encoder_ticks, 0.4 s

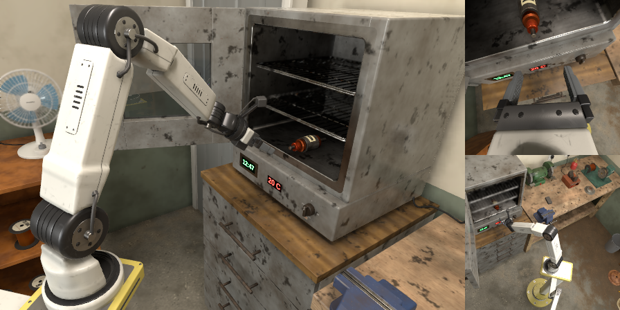R joints 20 19 113 85 -27 117, 579 -264 234, 48 -66 -57, -81 -59 0, 68. Camera -247 -339 610, 88 17 -45, 21 -98 3
2277,2267,3339,3015,1737,3378,68

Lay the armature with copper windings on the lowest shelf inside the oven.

2268,2251,3358,3022,1725,3382,68
